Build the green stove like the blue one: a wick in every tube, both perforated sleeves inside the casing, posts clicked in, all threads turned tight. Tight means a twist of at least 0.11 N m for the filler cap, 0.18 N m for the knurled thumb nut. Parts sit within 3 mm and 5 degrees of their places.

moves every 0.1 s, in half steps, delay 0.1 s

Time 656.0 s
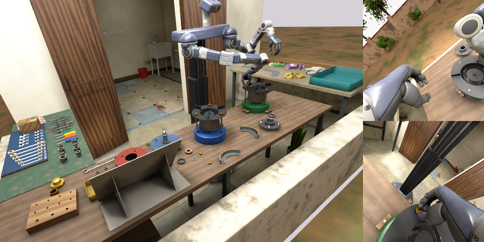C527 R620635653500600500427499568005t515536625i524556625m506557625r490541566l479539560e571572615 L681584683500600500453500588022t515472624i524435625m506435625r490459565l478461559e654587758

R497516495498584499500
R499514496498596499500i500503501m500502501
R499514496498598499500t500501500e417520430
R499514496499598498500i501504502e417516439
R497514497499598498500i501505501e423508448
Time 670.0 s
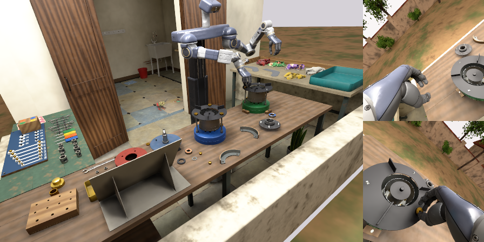C527 R620636652500600499545499411009t514536624i525561626m506558625r490541566l479539560e569568612 L681584682500600500453500588022t515472624i524435625m506435625r490459565l478461559e654587758

Rt502503500
R496498501t500499500m500502501
Rt499497500i500499500
Rt499497500m500499499
hold
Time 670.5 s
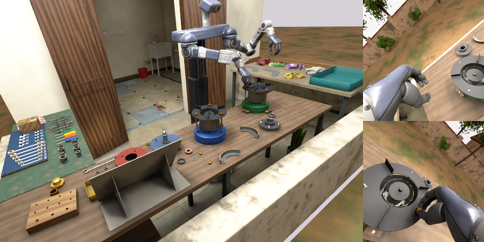C527 R620635653500600500544500410007t516538624i524557625m507561628r490541566l479539560e569568612 L681584682500600500453500588022t515472624i524435625m506435625r490459565l478461559e654587758

R498500501500488500500m500497498
R498496499500454500500e475482469
R496494499500422500500e456464447
R494496498501408498500
R494498500500406500500e432468436
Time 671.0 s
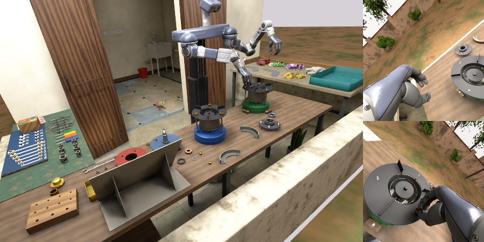C527 R620635653500600500575500434006t515536624i524557625m507558625r490541566l479539560e561563602 L681585682500600500453500588022t515472624i524435625m506435625r490459565l478461559e654587758

R498498501500406500500
R498500501502406501500e435462456
R498500501502410501500
R498498501502416501500e472434490
R498498501502432499500e492432506
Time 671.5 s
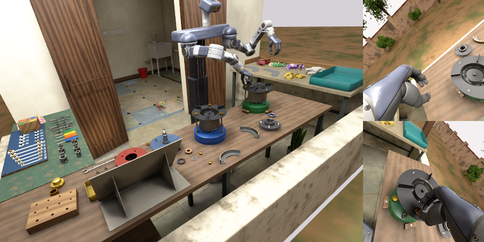C527 R619635653499600499599501515006t515536624i524557625m507558625r490541566l479539560e547551593 L681584682500600500453500588022t515472624i524435625m506435625r490459565l478461559e654587758

R501496498502448499500
R500498500501456498500
R500498500501456498500e480548480
R498500499500450500500e467606468
R496498501500442500500e474634481
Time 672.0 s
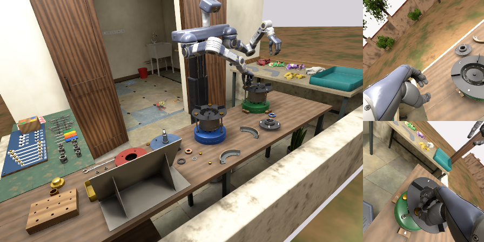C527 R620634652500600500581500559006t515536624i524557625m507558625r490541566l479539560e543555590 L681584683500600500453500588022t515472624i524435625m506435625r490459565l478461559e654587758

R496498501501438498500e488620499
R496500499500428500500
R498502501498414499500
R499500504500406500500e563526542
R498500501500404500500
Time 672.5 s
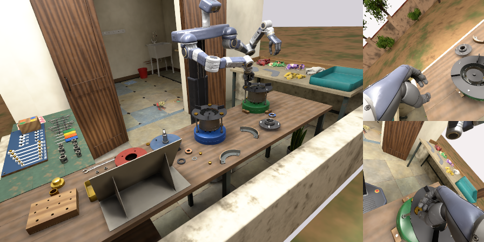C527 R620635652500600500526500597006t515536624i524557625m507558625r490541566l479539560e549575595 L681584682500600500453500588022t515472624i524435625m506435625r490459565l478461559e654587758

R498498499500406500500e576490556
R496498501500406500500
R496500501499406498500e578478571
R496504501499406498500
R498510499500434500500
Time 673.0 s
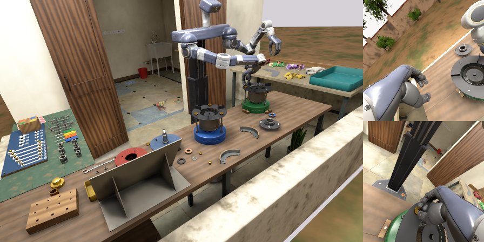C527 R620635653500600500442500581006t515536624i524557625m507558625r490541566l479539560e569572612 L681584682500600500453500588022t515472624i524435625m506435625r490459565l478461559e654587758

R498516499499472502500e520498532
R496516499498522499500e489502487
R495514497496566499500i500501501e456522449
R497514495498590499500m499501501e432530430
R499514496500596500500i500504501e423528430
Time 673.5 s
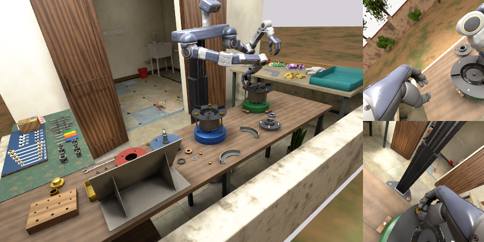C527 R620636653499600500450500586005t515536624i523554624m507556624r490541566l479539560e564574607 L680584682500600500453500588022t515472624i524435625m506435625r490459565l478461559e654587758

R499514496498598499500i500505501e418522435
R499514498498598499500i501505502e418510441
R499514498499598498500m500502502e423498448
R497514497498596499500i501506503e431486457
R497514497500584500500t500502500m501503502e452468469
